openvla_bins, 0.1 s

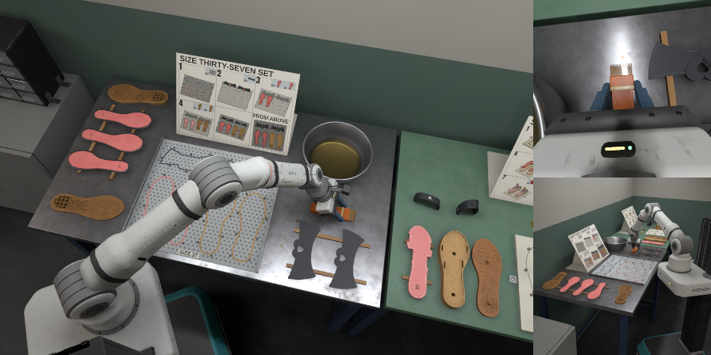R 247 114 1342, 55 52 65, -24 85 -47, 43. Base. Camera 2105, 0 -48 -88

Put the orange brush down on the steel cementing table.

128 128 128 128 128 128 70 128 128 128
